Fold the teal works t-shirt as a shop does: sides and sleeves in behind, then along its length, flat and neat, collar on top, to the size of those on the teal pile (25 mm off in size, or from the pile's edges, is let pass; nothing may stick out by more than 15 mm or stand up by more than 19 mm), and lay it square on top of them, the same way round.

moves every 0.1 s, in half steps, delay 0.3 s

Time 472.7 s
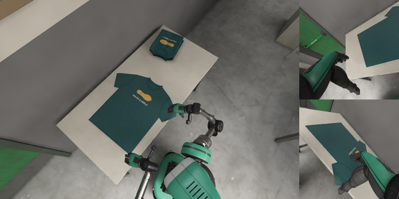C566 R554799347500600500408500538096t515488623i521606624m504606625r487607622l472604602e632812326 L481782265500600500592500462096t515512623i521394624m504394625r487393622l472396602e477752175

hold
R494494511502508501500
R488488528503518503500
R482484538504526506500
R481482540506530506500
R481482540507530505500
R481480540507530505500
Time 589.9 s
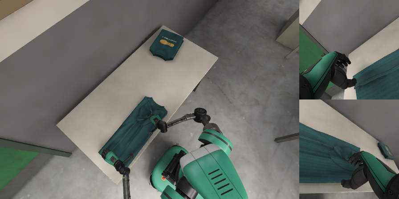C566 R510831337501600500448501585062t515509624i521585626m504585625r487586622l472588610e601803345 L425827278461587531568550446051t515486624i521420625m504420625r487420621l472417610e478783167

Lt504498501i500496500m500499500
Lt528484499i501484499m500488502r500495501
Lt549461487i503456488m500462499r499480500l498494498
Lt550440469i505447478m500442487r497458493l494481493
Lt522431456i504457475m500444478r496447480l490466482
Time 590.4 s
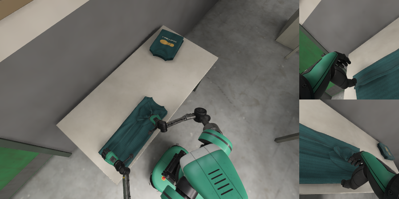C566 R510831338501600500448501585062t515509624i521585626m504585625r487586622l472588610e601803345 L425827278461587531568550446052t523483625i521415625m504417626r487419622l472417610e478783167

Lt494443460m500464478r497457477l491470481
Lt484467477i501492492r498477483l494480484
Lt491489492i501496496m500494494r499491491
Lt493496499l499496495
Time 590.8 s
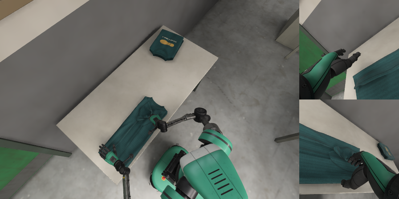C566 R510831337501600500448501585062t515509624i521585626m504585625r487586622l472588610e601803345 L425827278461587531568550446038t570410583i526361601m504352608r483364606l463386595e478783167

L497506501
L493516502499500497500
L488526504
L485530507499502497500
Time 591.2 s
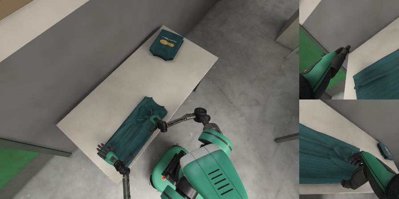C566 R510831337501600500448501585062t515509624i521585626m504585625r487586622l472588610e601803345 L425827278461586531568550446030t558397575i527357597m504346602r482356597l460378586e478783167

L483538507t501500500e496510516
L483542505499500497500
L483544505497500497500
L485548505t499500500
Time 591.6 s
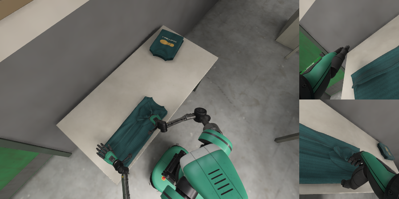C566 R510831338501600500448501585062t515509624i521585626m504585625r487586622l472588610e601803345 L422834279463588530568548445030t556396575i527357597m504346602r482355597l460377585e477785170

L485550505499500497500t498499500
L488552504
L490554505t499500500
L494554504
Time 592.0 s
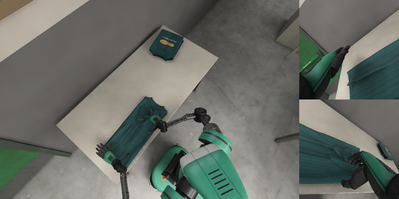C566 R510831338501600500448501585062t515509624i521585626m504585625r487586622l472588610e601803345 L418844280465589529569546444030t557397574i527357597m504346602r482355597l460377585e477789174

L497552503
L499552502t500499500
L499550502
L500546500e508520518
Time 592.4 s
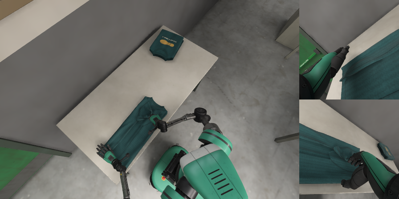C566 R510831338501600500448501585062t515509624i521585626m504585625r487586622l472588610e601803345 L417856281465589529569546444030t556397574i527357597m504346602r482355597l460377585e479796178

L500542500
L500534500
L502524501
L500510500
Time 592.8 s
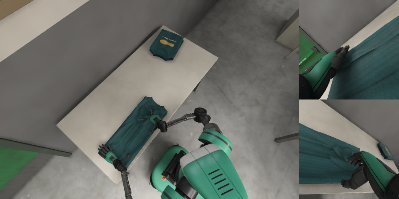C566 R510831338501600500448501585062t515509624i521585626m504585625r487586622l472588610e601803345 L416866281465589529569546444029t556396574i527357597m504346602r482355597l460377585e482800182

hold
L501498498498500499500
L500498500
hold
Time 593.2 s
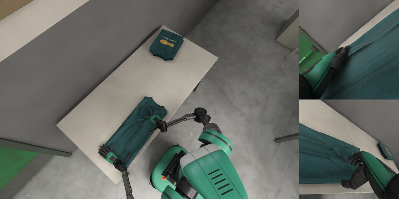C566 R510831338501600500448501585062t515509624i521585626m504585625r487586622l472588610e601803345 L417869282465589529569546444029t556396574i527357597m504346602r482355597l460377585e483803183

hold
hold
L500504500
L500508500
L501512498
